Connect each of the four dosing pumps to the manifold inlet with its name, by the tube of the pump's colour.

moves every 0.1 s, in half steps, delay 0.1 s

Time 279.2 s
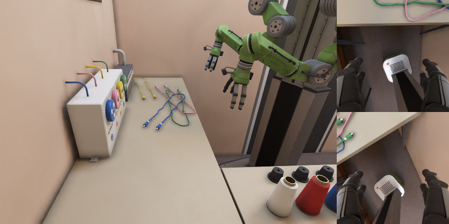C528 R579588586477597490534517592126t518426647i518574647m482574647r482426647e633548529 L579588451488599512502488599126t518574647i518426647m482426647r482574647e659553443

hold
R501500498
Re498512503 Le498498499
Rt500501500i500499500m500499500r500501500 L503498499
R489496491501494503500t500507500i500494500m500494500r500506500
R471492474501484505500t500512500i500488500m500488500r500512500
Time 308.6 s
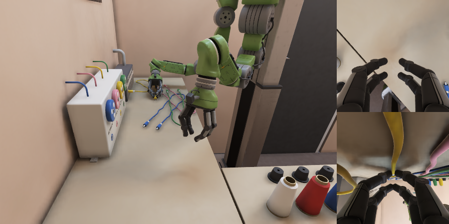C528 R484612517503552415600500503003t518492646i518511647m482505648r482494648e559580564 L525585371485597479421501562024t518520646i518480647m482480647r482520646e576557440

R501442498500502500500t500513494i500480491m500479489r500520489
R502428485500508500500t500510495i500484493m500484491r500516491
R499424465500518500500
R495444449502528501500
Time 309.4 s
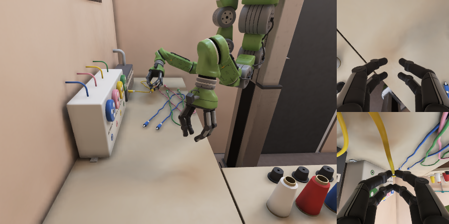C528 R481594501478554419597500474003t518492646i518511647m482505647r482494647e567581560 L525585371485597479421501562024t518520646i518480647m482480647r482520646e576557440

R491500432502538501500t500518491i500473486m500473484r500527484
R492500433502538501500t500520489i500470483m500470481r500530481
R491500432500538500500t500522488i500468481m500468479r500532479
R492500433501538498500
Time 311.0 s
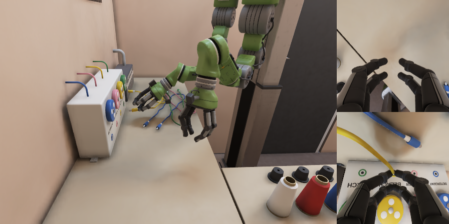C528 R468597447421558482522500403001t518493646i518511646m482505647r482495647e560570523 L525585371485597479421501562024t518520646i518480647m482480647r482520646e576557441

R476526498500520500500
R487514502498510499500
R498504503t500519490i500471484m500471482r500529483
Rt500512494i500480491m500480489r500520490
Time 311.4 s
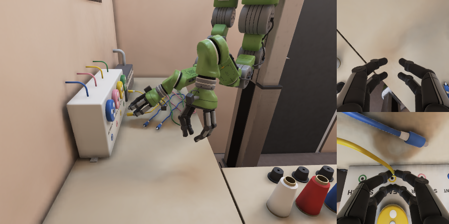C528 R463603445419558495507500400001t518493646i518511646m482505647r482495647e555564514 L525585371485597479421501562024t518520646i518480647m482480647r482520646e576557441

R503498502500500500500t500510495i500484493m500484492r500516492
hold
hold
R498496503500504504500
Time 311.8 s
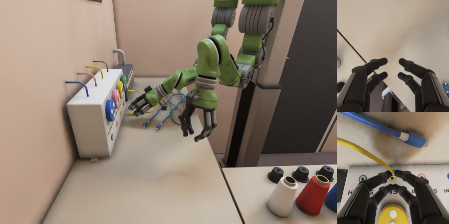C528 R463603445419558495507500400003t518492646i518511647m482505647r482494647e555564514 L525585371485597479421501562024t518520646i518480647m482480647r482520646e576557441

R497490505499508509500
R496488507499508509500
R494488506499508509500
R494494503
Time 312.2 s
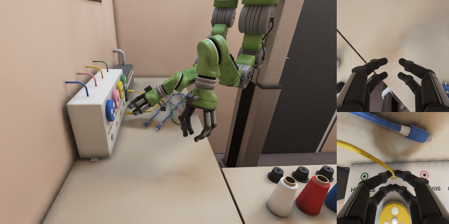C528 R462602446416554498503500400003t518492646i518511647m482505647r482494647e555564513 L525585371485597479421501562024t518520646i518480647m482480647r482520646e576557441

R494498503
R487498502
R481498501
R481498501500500493500
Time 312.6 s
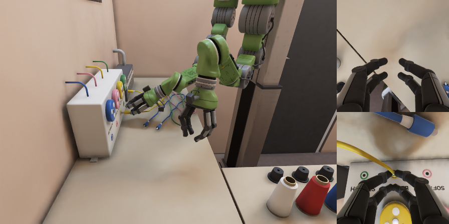C528 R459601446415552500500500400003t518492646i518511647m482505647r482494647e554562512 L525585371485597479421501562024t518520646i518480647m482480647r482520646e576557441

R485500503500500488500
R487498502500502493500t500513494i500481491m500480490r500520490
R492498502499502497500t500515493i500477489m500477487r500523487
Rt500517491i500475487m500474485r500526485
